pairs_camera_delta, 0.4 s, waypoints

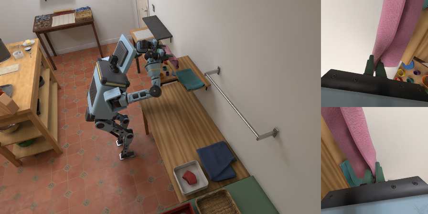R 95 -443 1819, 91 -6 41, 24 -73 -64, 8. L 35 -568 1944, 91 -4 42, -26 73 63, 7. Base. Camera 2349, -4 -68 -73

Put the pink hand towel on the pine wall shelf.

R: position x=+140 y=-25 z=+59 rotation rx=+0.1 ry=+0.1 rz=+0.0 grip=-1 | L: position x=+138 y=-23 z=+63 rotation rx=+0.2 ry=+0.1 rz=-0.6 grip=-3 | base forward=+0 left=+0 turn_left=+0.0
